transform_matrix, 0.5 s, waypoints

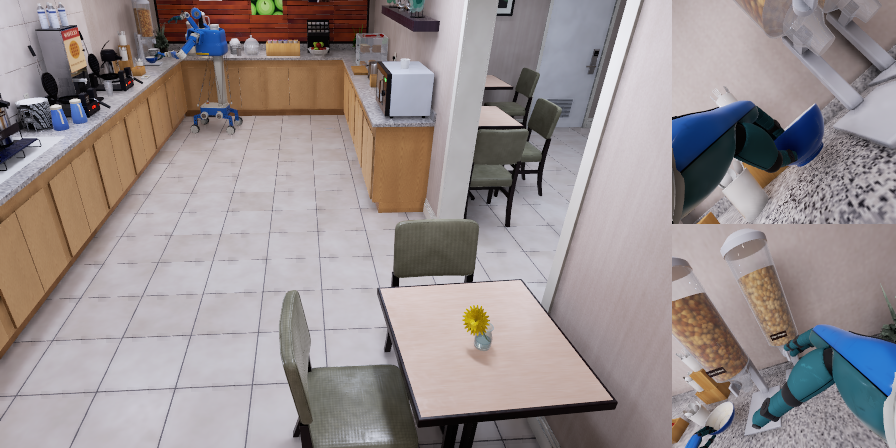R 526 -260 1342, 22 86 -47, 97 -25 1, 96, tips 15 -12 123, 21 106 124, 4 106 125. L 598 241 960, 69 4 -72, -72 -3 -69, 0, tips 15 -37 124, 21 -52 125, 5 -53 125. Base. Camera -2046 6166 2000, 5 -87 -49, -100 -7 1
right matrix: 0.107 0.969 0.223 0.526 0.454 -0.247 0.856 -0.260 0.885 0.009 -0.466 1.342; gripper: 0.096; thumb: 0.015 -0.012 0.123; index: 0.021 0.106 0.124; middle: 0.004 0.106 0.125
left matrix: 0.049 -0.721 0.691 0.598 -0.999 -0.034 0.036 0.241 -0.003 -0.692 -0.722 0.960; gripper: 0.000; thumb: 0.015 -0.037 0.124; index: 0.021 -0.052 0.125; middle: 0.005 -0.053 0.125
base: 0.000 0.000 0.000

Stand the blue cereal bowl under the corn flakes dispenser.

right matrix: 0.106 0.969 0.223 0.525 0.454 -0.247 0.856 -0.260 0.885 0.010 -0.466 1.342
left matrix: -0.115 -0.709 0.696 0.632 -0.993 0.083 -0.079 0.093 -0.002 -0.701 -0.714 0.961; thumb: 0.017 -0.054 0.118; index: 0.020 -0.042 0.120; middle: 0.004 -0.048 0.123
